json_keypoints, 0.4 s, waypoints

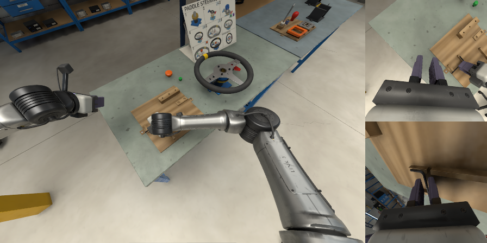R 478 127 30, 39 32 -86, -67 -55 -50, 14. L 507 329 183, 63 -14 -76, -21 -98 0, 19. Base. Head 0 63. Camera 223 0 567, 45 0 -89, 0 -100 0
{"right": {"points": [431.2, 89.1, 133.8, 489.2, 136.8, 38.6, 466.4, 118.2, 21.5]}, "left": {"points": [431.8, 345.9, 274.9, 503.3, 310.5, 183.2, 511.5, 348.1, 183.1]}, "base": [0.0, 0.0, 0.000], "head": [-0.001, 1.099]}

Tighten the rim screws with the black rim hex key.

{"right": {"points": [435.2, 92.0, 126.1, 493.2, 138.8, 30.5, 470.4, 120.1, 13.6]}, "left": {"points": [432.3, 346.0, 275.2, 503.8, 310.5, 183.5, 512.0, 348.2, 183.4]}, "base": [0.4, -0.4, 0.000], "head": [-0.008, 1.098]}
